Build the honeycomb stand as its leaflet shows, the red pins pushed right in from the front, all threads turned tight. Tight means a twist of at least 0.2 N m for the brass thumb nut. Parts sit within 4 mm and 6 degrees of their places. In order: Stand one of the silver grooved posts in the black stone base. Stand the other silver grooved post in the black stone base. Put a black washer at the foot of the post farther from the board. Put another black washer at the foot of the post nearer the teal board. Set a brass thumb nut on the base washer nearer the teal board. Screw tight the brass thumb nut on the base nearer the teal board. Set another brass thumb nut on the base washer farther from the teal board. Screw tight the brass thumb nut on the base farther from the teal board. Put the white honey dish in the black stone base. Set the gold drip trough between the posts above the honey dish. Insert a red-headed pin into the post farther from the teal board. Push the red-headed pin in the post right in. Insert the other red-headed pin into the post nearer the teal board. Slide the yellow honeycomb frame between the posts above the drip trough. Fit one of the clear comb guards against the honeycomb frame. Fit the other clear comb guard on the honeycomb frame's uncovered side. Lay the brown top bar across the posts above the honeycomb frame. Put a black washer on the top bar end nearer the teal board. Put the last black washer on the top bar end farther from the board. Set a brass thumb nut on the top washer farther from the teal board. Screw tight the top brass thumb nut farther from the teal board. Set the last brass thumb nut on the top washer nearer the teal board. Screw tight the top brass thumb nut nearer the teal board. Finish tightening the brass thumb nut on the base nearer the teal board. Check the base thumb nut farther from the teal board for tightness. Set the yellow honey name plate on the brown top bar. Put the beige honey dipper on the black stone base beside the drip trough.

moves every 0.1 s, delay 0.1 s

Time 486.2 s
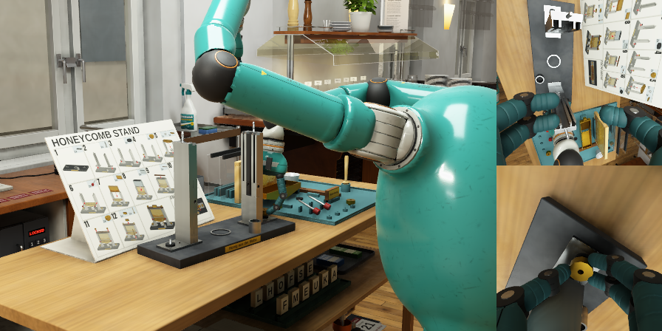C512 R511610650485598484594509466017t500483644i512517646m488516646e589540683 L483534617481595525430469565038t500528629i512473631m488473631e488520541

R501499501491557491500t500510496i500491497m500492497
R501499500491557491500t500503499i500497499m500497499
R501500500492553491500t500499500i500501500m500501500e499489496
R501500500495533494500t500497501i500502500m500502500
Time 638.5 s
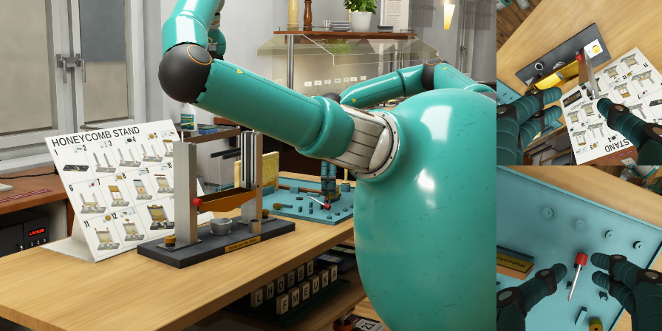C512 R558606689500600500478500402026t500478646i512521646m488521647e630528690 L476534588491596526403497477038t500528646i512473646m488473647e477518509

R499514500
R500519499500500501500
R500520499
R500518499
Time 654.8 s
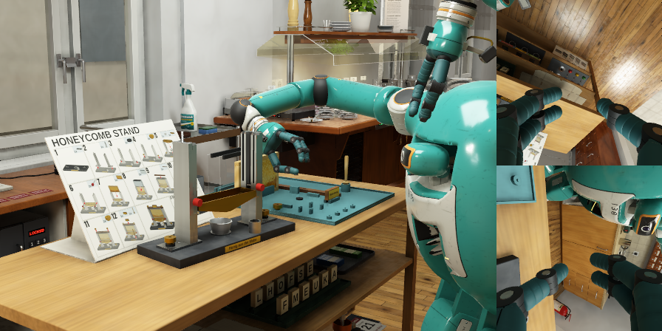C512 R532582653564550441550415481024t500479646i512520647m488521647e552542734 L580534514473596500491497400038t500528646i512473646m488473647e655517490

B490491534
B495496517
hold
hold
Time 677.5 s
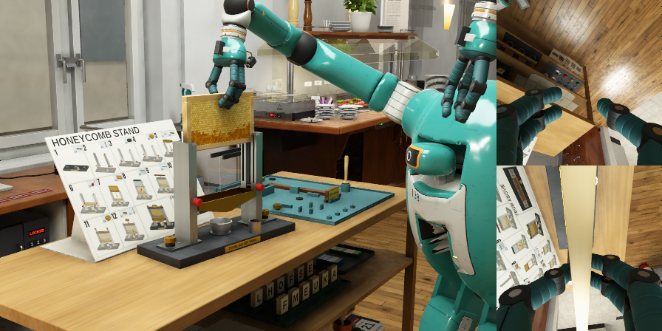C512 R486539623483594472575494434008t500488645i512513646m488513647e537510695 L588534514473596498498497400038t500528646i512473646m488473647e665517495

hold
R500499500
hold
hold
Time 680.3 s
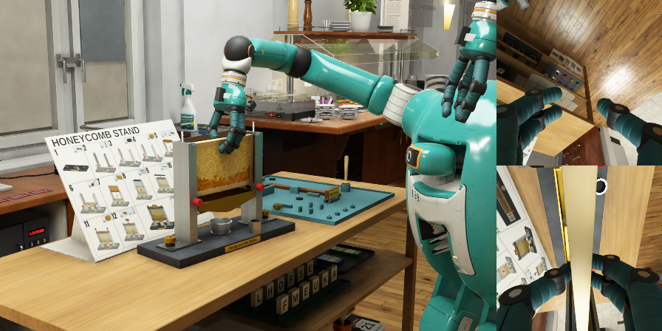C512 R486565622483594472574494433008t500488645i512513646m488513647e535518701 L589534514473596498498497400038t500528646i512473646m488473647e665517495

hold
R501497500
hold
R500498500
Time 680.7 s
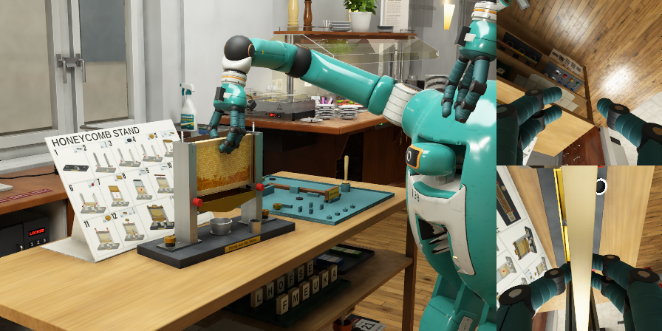C512 R486565622483594472574494433008t500488645i512513646m488513647e535518701 L588534514473596498498497400038t500528646i512473646m488473647e665517495

Rt500519490i500486494m500483492
hold
R501500500t500515493i500488496m500486494
Rt500506498i500495499m500495498
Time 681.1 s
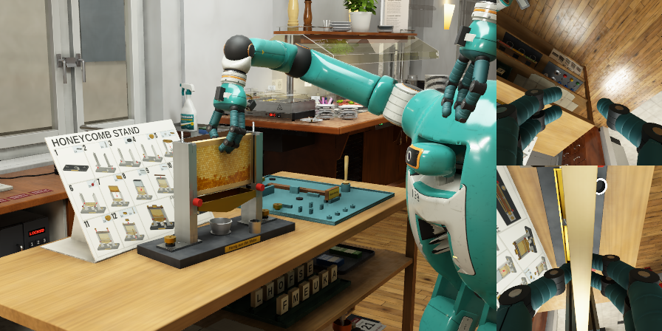C512 R486565622483594472574494434008t500488645i512513646m488513647e535518701 L589534514473596498498497400038t500528646i512473646m488473647e665517495

R500499501t500499500i500501500m500501500
Rt500498500i500502500m500502500
Rt500497500i500503500m500503500
Rt500496500i500504500m500504500
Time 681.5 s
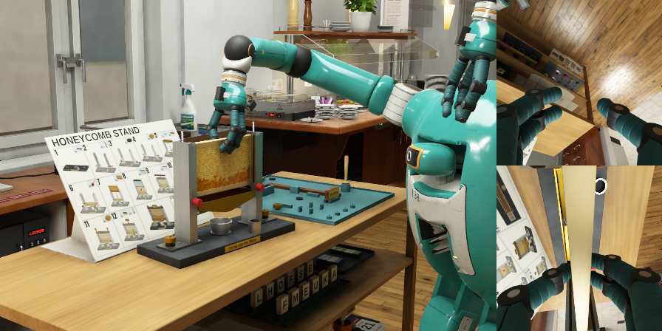C512 R486564623482594472574494434013t500485646i512515646m488515647e535518701 L589534514473596498498497400038t500528646i512473646m488473647e665517495

Rt500494500i500506500m500506500
Ri500503500
Ri500502500m500503500
hold
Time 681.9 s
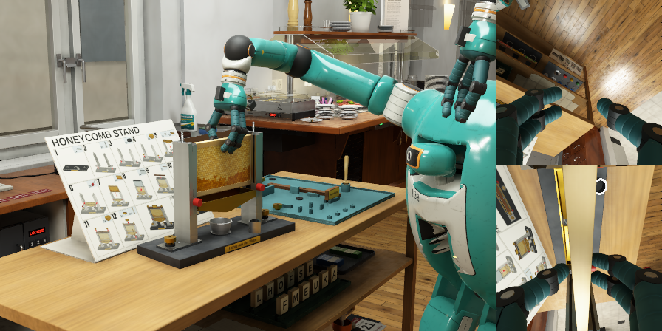C512 R486565623483594472574494433025t500479646i512520646m488521647e535518701 L589534514473596498498497400038t500528646i512473646m488473647e665517495

Rt500499500
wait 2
R500488500
R500474500500498501500t500503500i500497500m500497499
R500462501502489503500t500505498i500497499m500495498
R500459506504479506500t500503500i500498500m500497500
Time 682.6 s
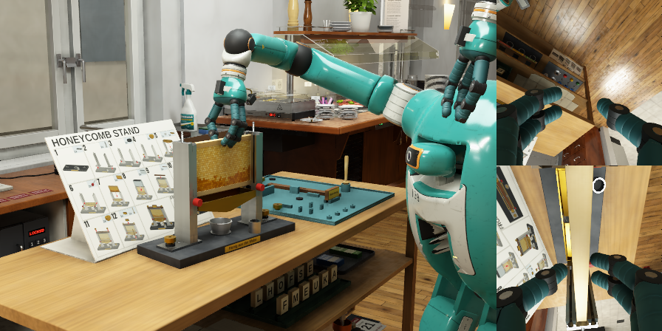C512 R486559623482594472575494434024t500479646i512520646m488520647e536517701 L589534514473596498498497400038t500528646i512473646m488473647e665517495

R501469523505471508500t500505498i500497499m500496499
R501484541506466510500t500499501i500501501m500501501
R501495551507464511500i500500501m500500501
R501498554507465511500t500498501m500501501
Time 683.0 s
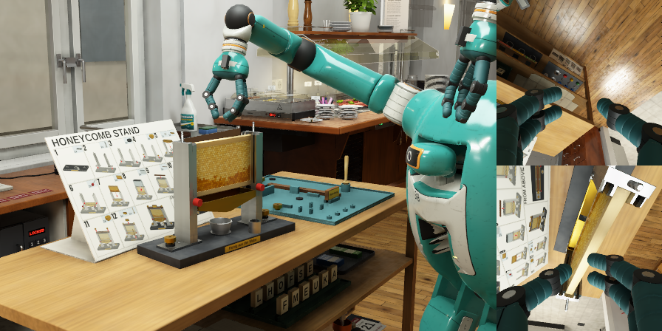C512 R486546635482594471597511477017t500483645i512517646m488517646e540515710 L589534514473596498498497400038t500528646i512473646m488473647e665517495

R501499554506466510500
R502500553506465510500e521505533
R502501554507465510500e522503530
R502501554507465510500
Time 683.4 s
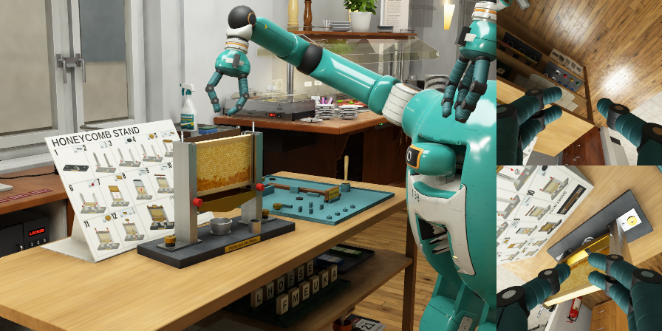C512 R487546659481594471591528529019t500482645i512518647m488517647e549518725 L589533514473596498498497400038t500528646i512473646m488473647e665517495

R501506554507465510500
R501510553507466511500
R501514552507466511500
R502515551507465510500
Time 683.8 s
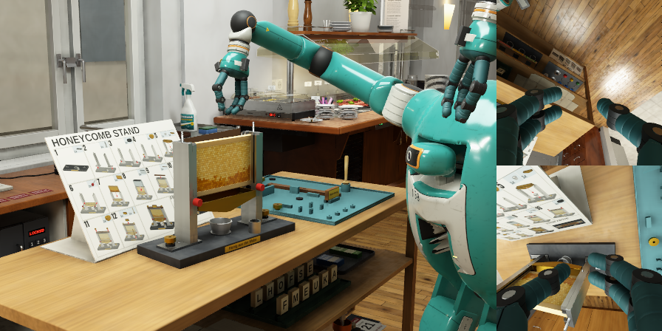C512 R487548680480594471564535568019t500482645i512518647m488517647e557521734 L589534514473596498498497400038t500528646i512473646m488473647e665517495

R502516551507465510500
R501517551507465511500
R501517551507465511500
R502517551507465511500
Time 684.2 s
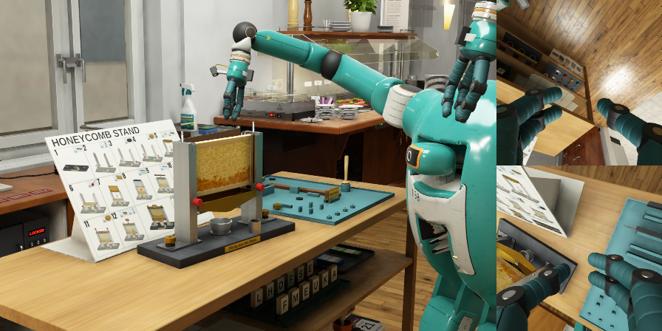C512 R487556706480593470508532594019t500482645i512518647m488517647e569523743 L589534514473596498498497400038t500528646i512473646m488473647e665517495

R502517551507465511500
R501517552507466511500
R501516551507466511500
R502516550507466511500
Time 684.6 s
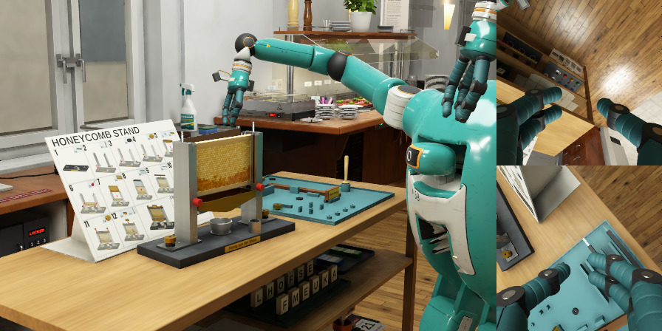C512 R488563726479593469462521590019t500482645i512518647m488517647e573524746 L589534514473596498498497400038t500528646i512473646m488473647e665517495

R502517548507467511500
R501518543506470510500
R498520524504481506500
R496520505502492502500
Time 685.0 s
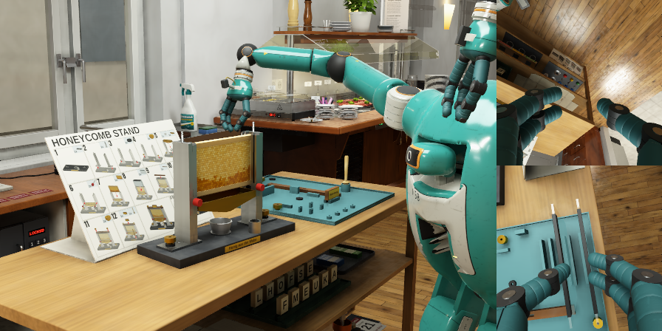C512 R488571749478592469420502560019t500482645i512518647m488517647e571525745 L589534514473596498498497400038t500528646i512473646m488473647e665517495

R497512498
hold
hold
hold
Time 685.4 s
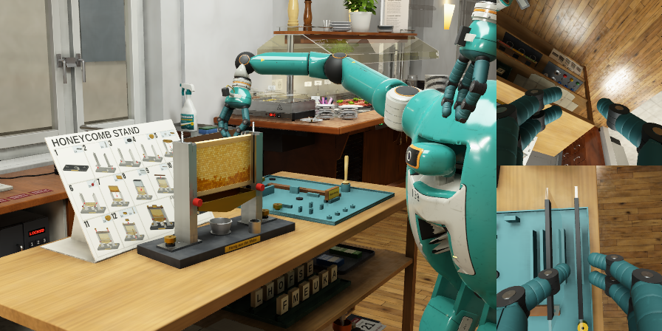C512 R487576748479593469418500557019t500482645i512518647m488517647e571526745 L589534514473596498498497400038t500528646i512473646m488473647e665517495

hold
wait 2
R500501500
hold
hold
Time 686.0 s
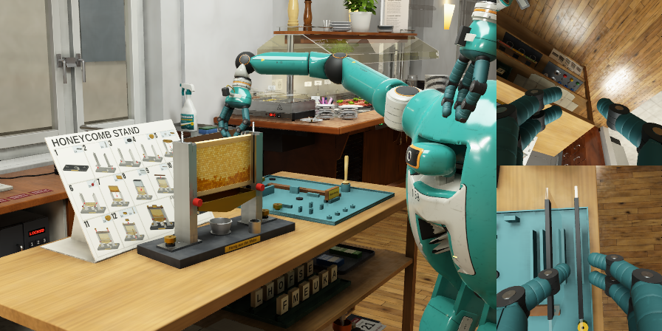C512 R487576748479593469418500557019t500482645i512518647m488517647e571526745 L589534514473596498498497400038t500528646i512473646m488473647e665517495

hold
R503507502501500500500
R506515505
R505520505
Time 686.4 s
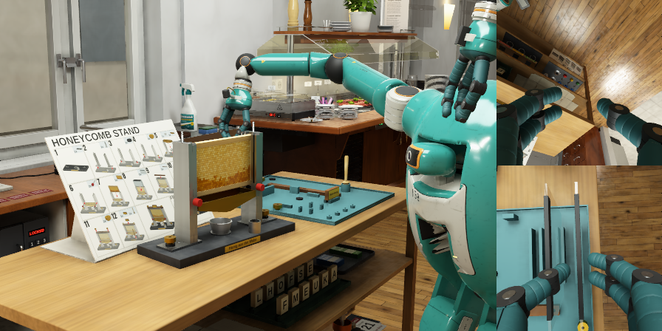C512 R488579749479593470418500557019t500482645i512518647m488517647e572526746 L589534514473596498498497400038t500528646i512473646m488473647e665517495

R503521502
R500519498
R498515497
R498508497
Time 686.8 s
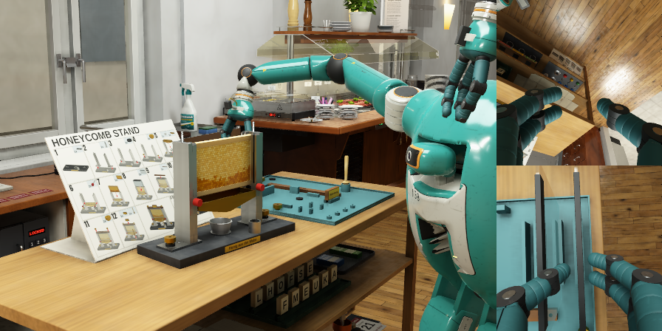C512 R489587749479593470418500557019t500482645i512518647m488517647e573526746 L589534514473596498498497400038t500528646i512473646m488473647e665517495

hold
R500500500
hold
Rt500504500i500495500m500495500
Rt500505500i500494500m500494500
Rm500494499
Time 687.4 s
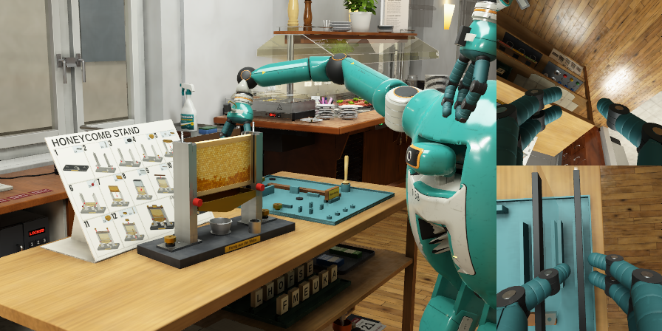C512 R488588749479593470418500557015t500483645i512516647m488516647e572526746 L589534514473596498498497400038t500528646i512473646m488473647e665517495

Rt500505500i500494499m500494499
Rt500505500i500494500m500494500
Rt500505500i500494500m500495500
Rt500501500i500499500m500499500
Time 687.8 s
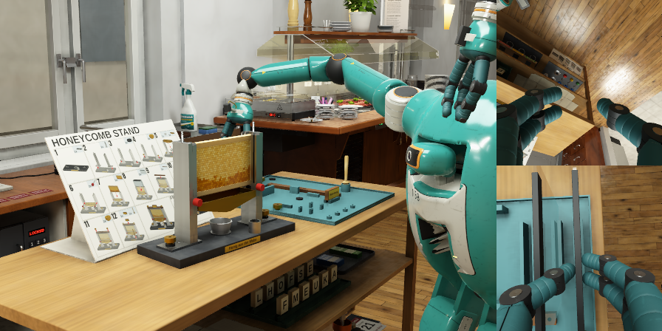C512 R488588749479593470418500557005t500488646i512510647m488510647e572526746 L589534514473596498498497400038t500528646i512473646m488473647e665517495

Rt500510495i500493496m500493496
Rt500520489i500485492m500485492
Rt500527484i500480489m500480489
Rt500525485
